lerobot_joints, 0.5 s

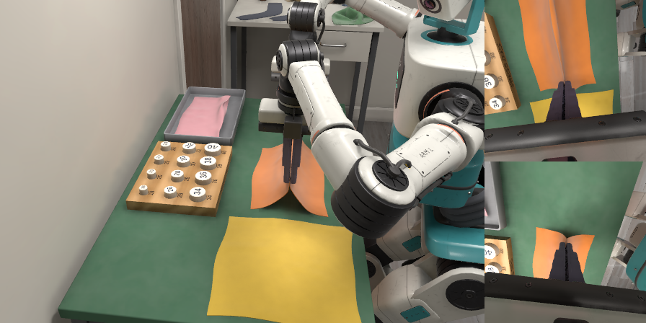R joints 113 9 -94 98 -67 82 -10, 361 48 930, -2 8 -100, -99 -14 0, 2. L joints 102 69 -80 128 -71 100 -19, 330 256 930, 1 -8 -100, -99 -14 0, 2. Torso joints 254. Base. Camera 200 1015 1468, 25 -80 -55, -95 -30 0
{"right_j1.pos": 112.8, "right_j2.pos": 9.2, "right_j3.pos": -93.7, "right_j4.pos": 98.4, "right_j5.pos": -66.6, "right_j6.pos": 82.5, "right_j7.pos": -10.4, "right_grip.pos": 2, "left_j1.pos": 102.4, "left_j2.pos": 68.8, "left_j3.pos": -79.7, "left_j4.pos": 128.5, "left_j5.pos": -70.8, "left_j6.pos": 99.9, "left_j7.pos": -19.2, "left_grip.pos": 2, "t1.pos": 253.7, "forward.pos": 0.0, "left.pos": 0.0, "turn_left.pos": 0.0}

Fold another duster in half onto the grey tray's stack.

{"right_j1.pos": 117.5, "right_j2.pos": 8.6, "right_j3.pos": -88.8, "right_j4.pos": 92.8, "right_j5.pos": -61.2, "right_j6.pos": 89.5, "right_j7.pos": -12.8, "right_grip.pos": 0, "left_j1.pos": 110.3, "left_j2.pos": 64.8, "left_j3.pos": -76.9, "left_j4.pos": 122.2, "left_j5.pos": -62.8, "left_j6.pos": 107.0, "left_j7.pos": -18.0, "left_grip.pos": 0, "t1.pos": 254.7, "forward.pos": 0.0, "left.pos": 0.0, "turn_left.pos": 0.0}
